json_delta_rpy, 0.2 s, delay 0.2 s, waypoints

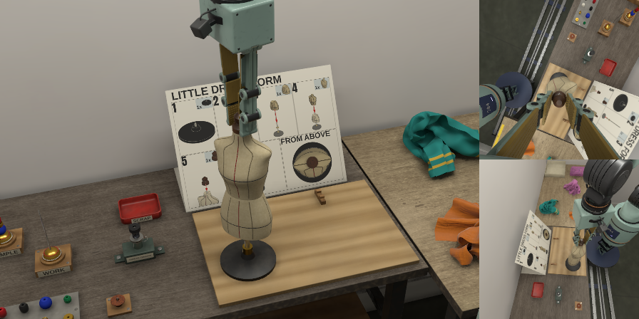R 626 49 387, 0 0 -100, 94 -35 0, 35. Camera -20 800 1009, 53 -61 -59, -77 -63 -4

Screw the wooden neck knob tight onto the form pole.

{"arm": {"position": {"x": -0.1, "y": 0.3, "z": 0.5}, "rotation": {"roll": 0.0, "pitch": 0.1, "yaw": -37.7}, "grip": 0.00}}
